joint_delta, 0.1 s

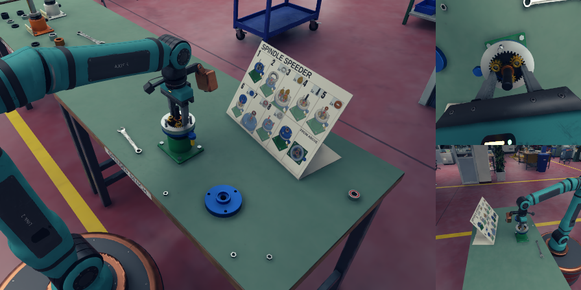R joints -14 -11 115 0 75 7, 521 114 136, 0 0 -100, -11 99 0, 53. Camera 118 -678 789, 43 61 -66, 82 -58 -1

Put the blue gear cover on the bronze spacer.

R500498490500512500500
